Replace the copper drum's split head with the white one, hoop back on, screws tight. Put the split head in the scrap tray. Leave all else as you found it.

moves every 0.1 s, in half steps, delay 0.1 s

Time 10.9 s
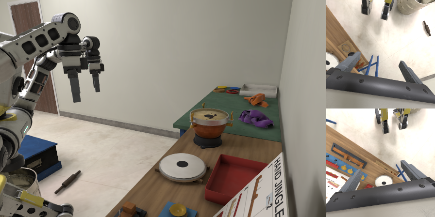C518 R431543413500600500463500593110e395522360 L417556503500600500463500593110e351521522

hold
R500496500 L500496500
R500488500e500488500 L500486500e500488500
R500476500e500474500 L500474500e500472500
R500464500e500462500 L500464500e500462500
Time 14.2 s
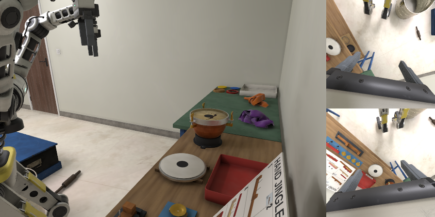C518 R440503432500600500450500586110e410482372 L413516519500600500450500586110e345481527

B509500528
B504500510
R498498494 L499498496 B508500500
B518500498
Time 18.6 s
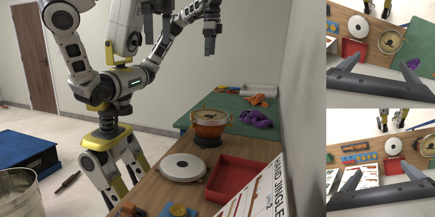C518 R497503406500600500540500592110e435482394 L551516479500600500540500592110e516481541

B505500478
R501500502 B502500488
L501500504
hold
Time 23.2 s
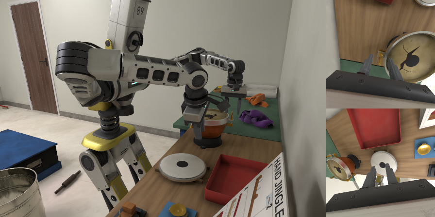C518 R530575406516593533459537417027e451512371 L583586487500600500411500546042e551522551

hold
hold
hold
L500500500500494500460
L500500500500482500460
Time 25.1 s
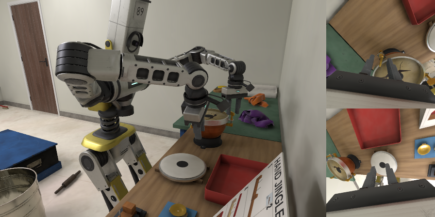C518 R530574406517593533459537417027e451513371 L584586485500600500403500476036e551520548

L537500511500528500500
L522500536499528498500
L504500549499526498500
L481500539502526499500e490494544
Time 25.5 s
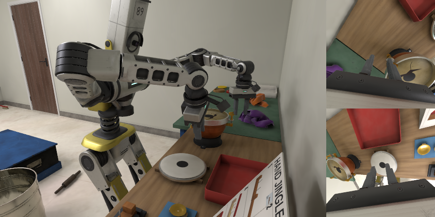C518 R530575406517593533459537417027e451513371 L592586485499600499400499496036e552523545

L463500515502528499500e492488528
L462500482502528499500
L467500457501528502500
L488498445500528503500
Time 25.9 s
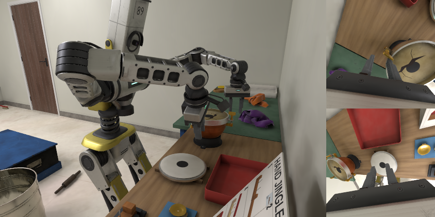C518 R530575406516593533459537417027e451512371 L587586489501600500401501516035e550521551

L511498444498526501500
L530500473500526500500
L539500504499526498500
L533500530499526498500
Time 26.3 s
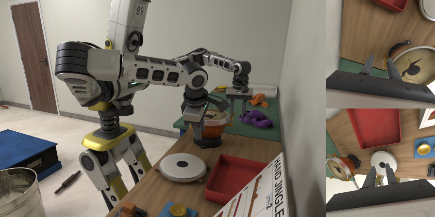C518 R530575406517593533459537417027e451512371 L587586480500600500407499536037e552522542

L516500544500526500500
L489500540500528500500
L465498521500528500500
L455498493501526502500
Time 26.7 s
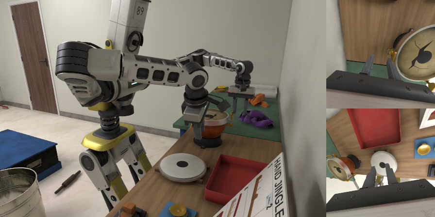C518 R530575406516593533459537417027e451512371 L591586486500600499416501554035e552524547

L455500467501526502500
L472500450500528500500e503492466
L497500449500528500500
L526498471500526500500
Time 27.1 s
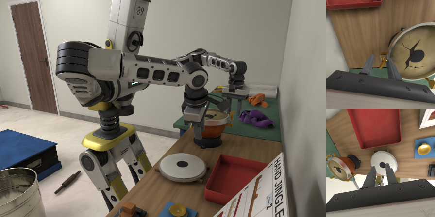C518 R530575406516593533459537417027e451513371 L583586482500600500429500570036e552523546

L542498494499526498500
L539498519499526498500
L529500538499526498500
L499500540500526500500
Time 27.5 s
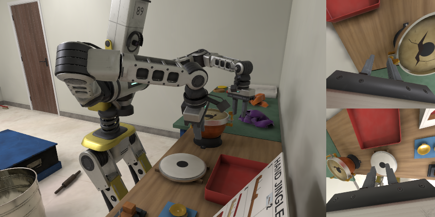C518 R530575406517593533459537417027e451513371 L589585479500600500444500583036e553524542

L469500528500526500500
L451500507502526499500
L445500483503528500500
L460500463501528502500
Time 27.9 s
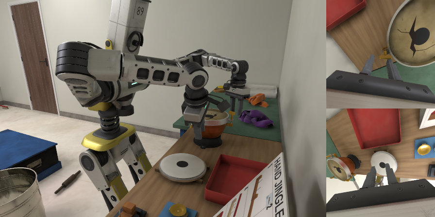C518 R530575406516593533459537417027e451513371 L585585485501600499462501592036e552524549

L489498458500526500500
L520500468498526501500
L540500483498526501500
L543500508500526500500e501500489
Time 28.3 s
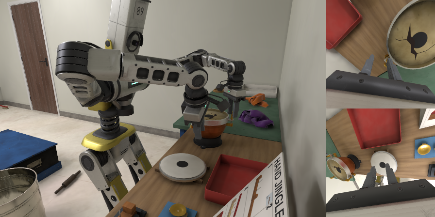C518 R530574406517593533459537417027e451513371 L581585478500600500482500598036e553524544

L534500529499528498500e499498511
L502500537499528498500e497500534
L474500537502526499500
L454500522502526499500
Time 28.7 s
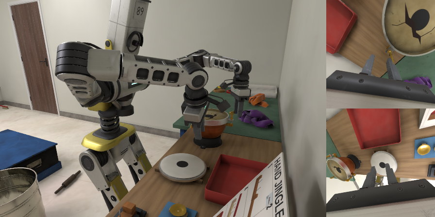C518 R530575406516593533459537417027e451513371 L587585480500600499500501600035e552525545

L441500504501526502500
L457498479501526502500
L484498464500526500500
L512500461498528501500
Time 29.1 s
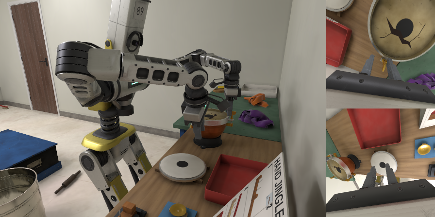C518 R530574406517593533459537417027e451513371 L577585483500600500522500598037e551524550

L536500471500528500500
L545500494499526498500
L538500521500526500494
L513500544500526500500
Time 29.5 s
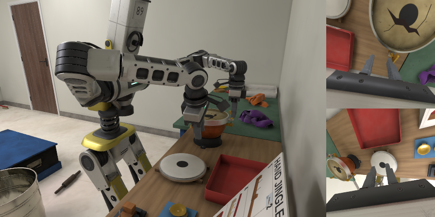C518 R530575406517593533459537417027e451513371 L582585477500600500541500591036e553526543

L492500553499524498500
L489500540500516500500
hold
hold
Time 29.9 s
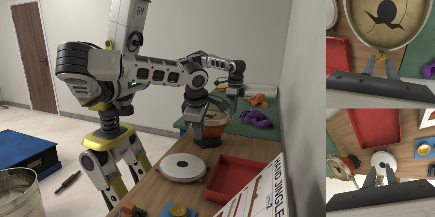C518 R530575406516593533459537417027e451513371 L583585486500600499556501583030e552527551

hold
L500500500500500500490
L500500500500500500490
L500500500500500500472
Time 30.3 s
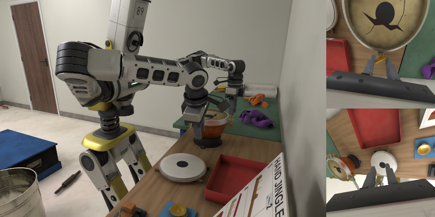C518 R530575406516593533459537417027e451513371 L583585486500600500556500583028e552527552

hold
hold
hold
L500500500500492500500
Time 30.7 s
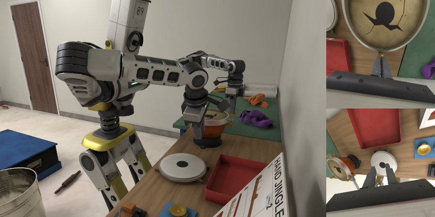C518 R530575406516593533459537417027e451513371 L583585486500600500556500583004e552527552

L500500500500458500500
L500500500500422500500e497488497
L500500500500404500500
L500500500500400500500
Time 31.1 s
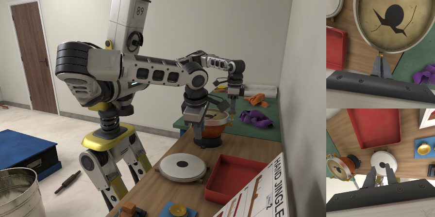C518 R530575406516593533459537417027e451513371 L583585486500600500529500596004e551526551

L500500500500400500500
L500500500500402500500e497488497
L500500500500402500500
L500500500500400500500
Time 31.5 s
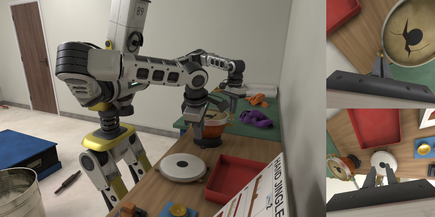C518 R530575406517593533459537417027e451513371 L583585486500600500456500590004e551524551

L500500500500400500500
L500500500500400500500e496486498
L500500500500400500500
L500500500500400500500
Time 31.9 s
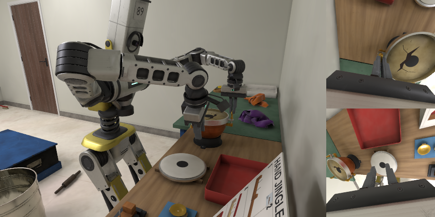C518 R530575406517593533459537417027e451513371 L583585486500600500410500545004e550521550

L500500500500402500500
L500500500500408500500
L500500500500442500500e496488498
L500500500500480500526
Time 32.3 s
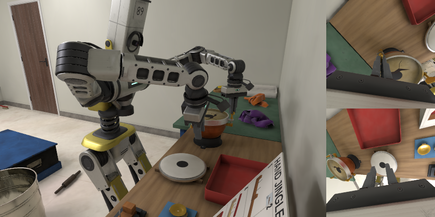C518 R530575406516593533459537417027e451513371 L583585486500600500406500465004e550520550

hold
hold
hold
hold
hold
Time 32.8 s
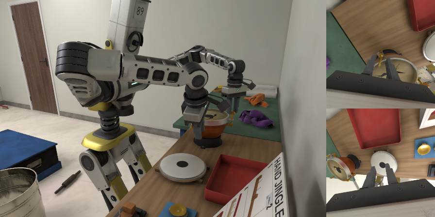C518 R530575406516593533459537417027e451513371 L583585486500600500410500457030e550519550

L496476501500502500500
L484456500500508500500
L453466497500526500500
L421488495500542500500
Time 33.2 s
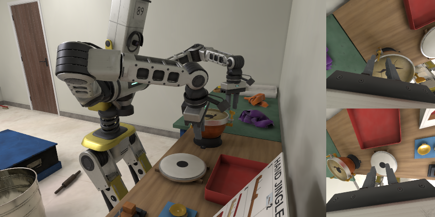C518 R530575406516593533459537417027e451513371 L580579486500600500408500461030e549517550

L408496495500548500500
L405496495500550500504
L405500495501552502500e492490512
L405502495501550502509e492488506
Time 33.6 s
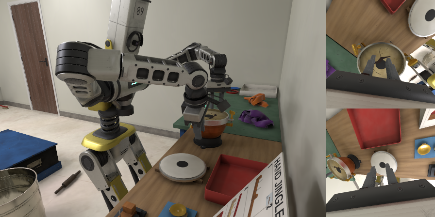C518 R530575406516593533459537417027e451513371 L560578485501600500400501497034e547515555

L404502493498550501500e496490501
L408504495498550501503
L422514497501542502500
L442524496501532502500
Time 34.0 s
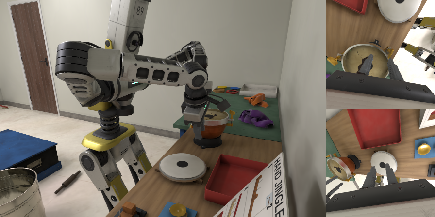C518 R530574406517593533459537417027e451512371 L540579484501600500406501534042e546513556

L469532497
L489536499498504501500
L497524500
L500508500500500500500
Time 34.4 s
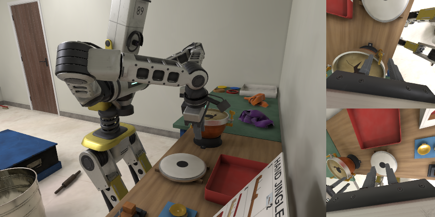C518 R530575406516593533459537417027e451512371 L534585484500600500410500544042e547515553

hold
hold
hold
L503500500501498502460
L504502499501488502460
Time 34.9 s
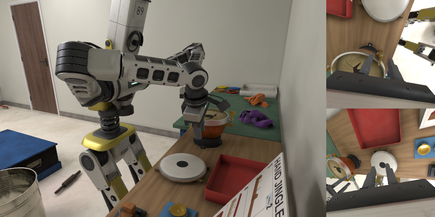C518 R530575406516593533459537417027e451512371 L534586484500600500410500544042e548515553

L502502499500458500466e496490498
L502500499500426500500
L502500499500408500500
L502500499500412500500e493482498
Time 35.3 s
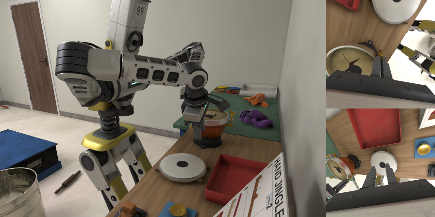C518 R530575406516593533459537417027e451513371 L534586484499600500401499515004e547514553

L503500500500444500500
L503500500500480500532
hold
hold
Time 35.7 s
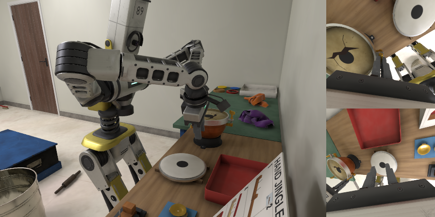C518 R530574406517593533459537417027e451512371 L534586484499600500404499473012e546511552

hold
hold
hold
L522500482500512500500
L541500469499522498500
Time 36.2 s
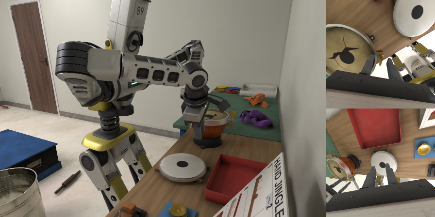C518 R530575406516593533459537417027e451512371 L535586484499600500404499473036e546511552

L546500483500526500500
L537500511500528500500
L524500535499528498500
L502500547500526497500
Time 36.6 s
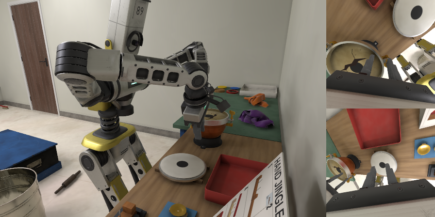C518 R530575406517593533459537417027e451512371 L543586481499600500400499491036e548514551

L479500538502526499500
L465498514500528500500
L462498482500528500500
L467500457500528500500e508484447
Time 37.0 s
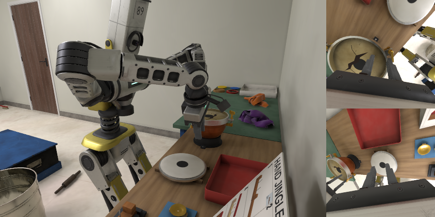C518 R530575406516593533459537417027e451512371 L540586488500600500401500511035e546516558

L488500445500528500500
L511500447500526500500
L531500475498526501500
L543498501497526500500
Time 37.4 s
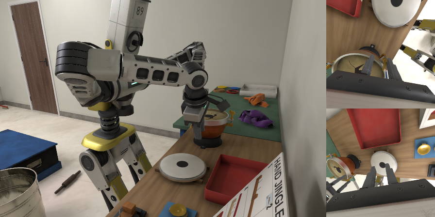C518 R530575406517593533459537417027e451512371 L537586478500600501405499532037e548514547

L536500528499526498500
L517500543499526498500
L489500540500526500500
L465498521500526500500
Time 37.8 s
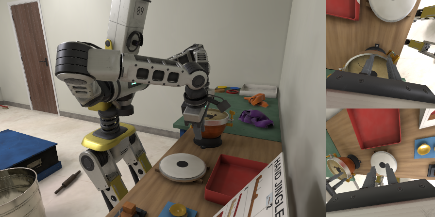C518 R530575406516593533459537417027e451513371 L543586482500600500413500550036e548517553

L454500491502528499500
L455500467500528500500e504484455
L473500452501528502500
L498500450501526502500
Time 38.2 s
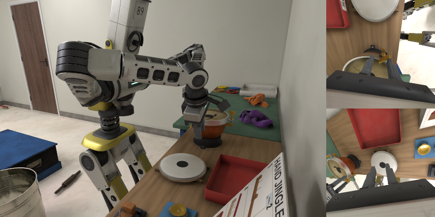C518 R530575406516593533459537417027e451513371 L536586482500600500426500567036e548516551

L524500470498526501500
L543500493496526501500
L542500520497526500500
L529500538499526498500
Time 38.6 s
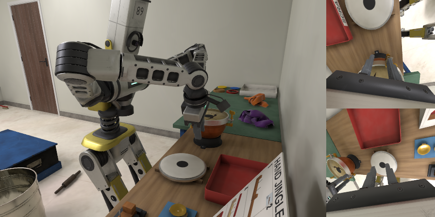C518 R530575406517593533459537417027e451513371 L538585475499600500441499580036e550517546

L496500539500526500500
L468498527502526499500
L451498504502528499500
L446500482500528500500
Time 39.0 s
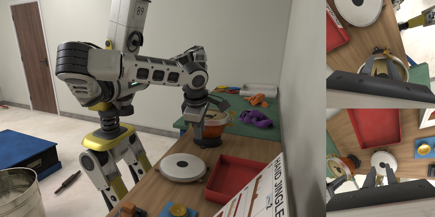C518 R530575406516593533459537417027e451513371 L539585482500600500458500591035e549519553

L461500465501526502500e505488452
L489498458500526500500e505490452
L520498468500526500500
L543500483498526501500
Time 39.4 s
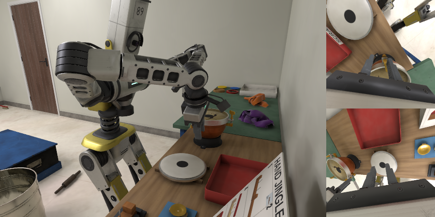C518 R530574406516593533459537417027e451513371 L532585477500600501477499597037e550517545

L545500507500526500500
L536500528499526498500
L503500539499528498500
L474500537500528500500
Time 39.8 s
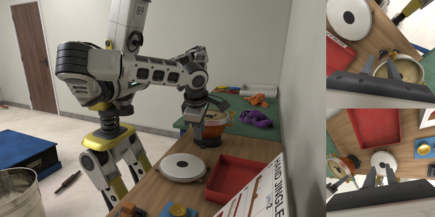C518 R530575406516593533459537417027e451512371 L539585477499600500497500600035e550520548

L452500521503526500500
L443500500503526500500
L455500480500528500500e502488465
L482500466498526501500
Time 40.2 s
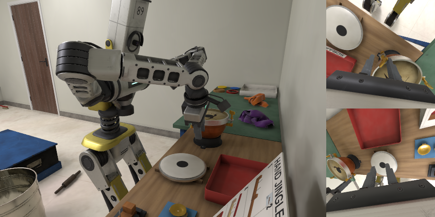C518 R530575406516593533459537417027e451512371 L531585481500600500517500598036e550520550

L514500463498526501500
L537498470500526500500
L546498493499526498500
L539500519500528500494
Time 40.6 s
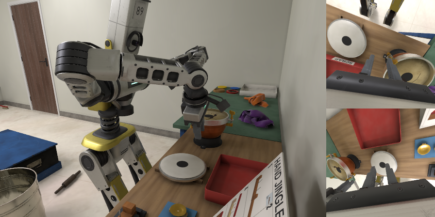C518 R530574406517593533459537417027e451513371 L532585475500600501537500593036e551520543

L514500543499528498500
L491500552499524498500
L486500537500514500500
L493500516
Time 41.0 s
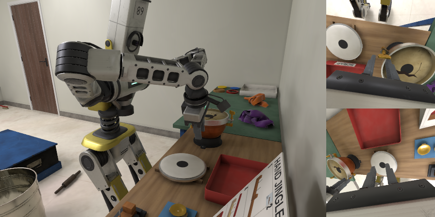C518 R530575406517593533459537417027e451513371 L535585482500600499554500584029e550522552

hold
hold
L501500502500500500490
L501500502500500500469
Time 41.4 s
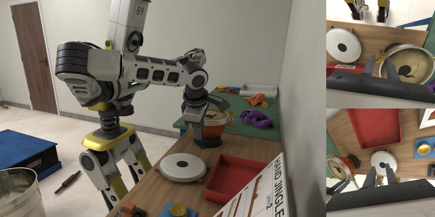C518 R530575406516593533459537417027e451513371 L534585484500600500556501583030e550523554

hold
hold
L500500503503492500500
L500500503503458500500e497488500
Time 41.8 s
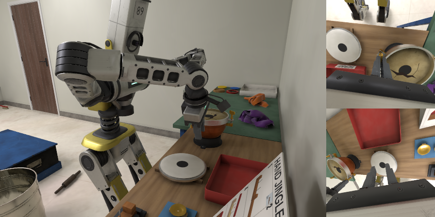C518 R530575406516593533459537417027e451513371 L535585483500600499556501583004e550523554

L500500503500422500500
L500500503500402500500
L500500503501398502500e494484499
L500500503501398502500
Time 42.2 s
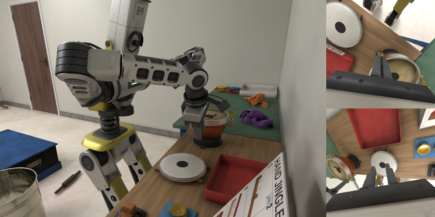C518 R530575406516593533459537417027e451513371 L535585484500600499502501600004e549521554

L500500503501398502500
L501500502501398502500e495482497
L501500502501400502500
L501500502500398500500
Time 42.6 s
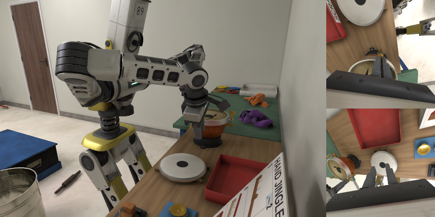C518 R530574406517593533459537417027e451513371 L534585484500600500434500575004e548517554

L500500500500398500500
L500500500500398500500e492480496
L502500499500398500500
L502500499500400500500
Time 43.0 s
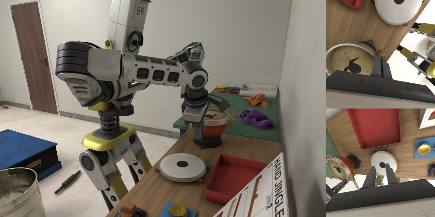C518 R530575406516593533459537417027e451512371 L534585484499600500402500518004e547514553

L503500500500408500500e492482496
L503500500502442499500
L503500500502480499526
hold
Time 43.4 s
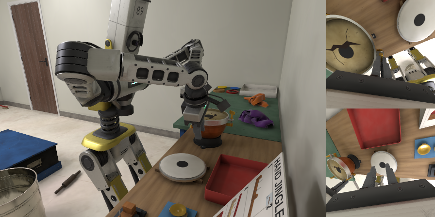C518 R530574406517593533459537417027e451512371 L534585484499600500410499457004e545510553

hold
hold
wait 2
L501476504500502500500
L507458515500508500500
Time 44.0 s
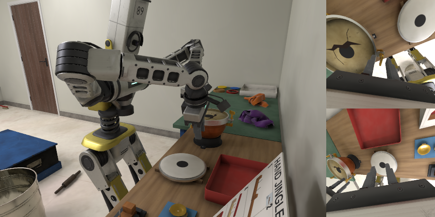C518 R530575406516593533459537417027e451512371 L535585484499600500410500457030e545510552

L521466542500526500500
L534486570500542500500
L540498584500550500500
L541500585500552500504e469544588
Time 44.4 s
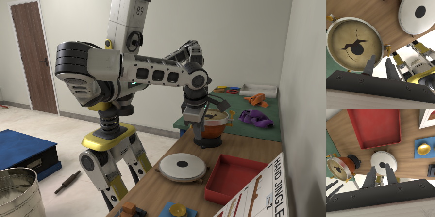C518 R530575406517593533459537417027e451512371 L539578493500600500404500474030e543513564

L541500585500552500500e464544582
L543500584500552500506
L544502585502550499500
L542506582502550499503
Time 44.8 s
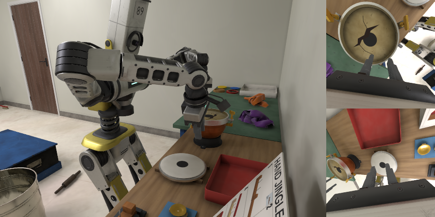C518 R530574406517593533459537417027e451512371 L548578511499600499401499513039e535523582

L534514570502542499500
L526524554502532499500
L516532529503518500500
L505536509
